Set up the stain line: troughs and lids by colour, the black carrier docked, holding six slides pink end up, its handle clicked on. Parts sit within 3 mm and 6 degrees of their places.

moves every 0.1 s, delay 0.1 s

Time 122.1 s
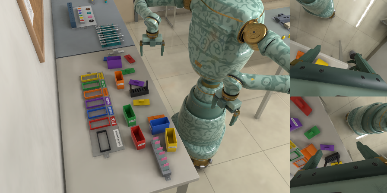C546 R510719549500600500600500506110e493668622 L591719432500600500552500415110e662657426

B531529501
B532529501
B533530502
B533530502
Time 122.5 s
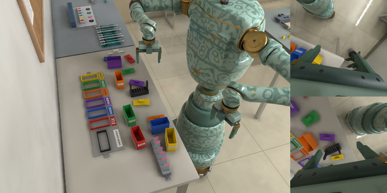C546 R505719532500600500600500506110e487668604 L586719414500600500553500415110e658657410

B532529502
B531528501
B531528501
B529526501
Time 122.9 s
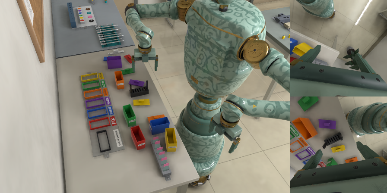C546 R500719514500600500600500507110e482668586 L582719397500600500553500415110e653657392

B528525502
B526523502
B524521501
B521519501
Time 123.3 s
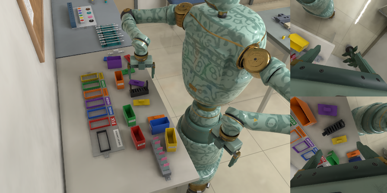C546 R496719498500600500600500507110e477668570 L578720382500600500554500416110e649657377

B518517501
B516514501
B513512501
B510509500
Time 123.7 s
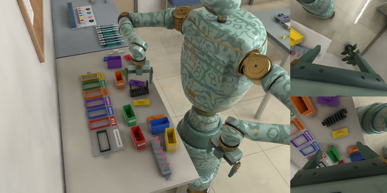C546 R493719488500600500600500507110e474668559 L576720372500600500554500416110e647657367

B506506500
B503503500
hold
hold
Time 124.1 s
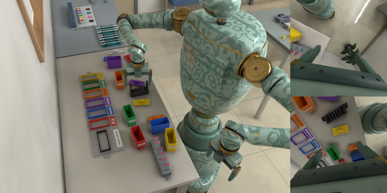C546 R492719485500600500600500508110e473668555 L575720369500600500554500416110e646657363

hold
hold
R503496496500500500460
R507493490500500500460
R516496477500500500460
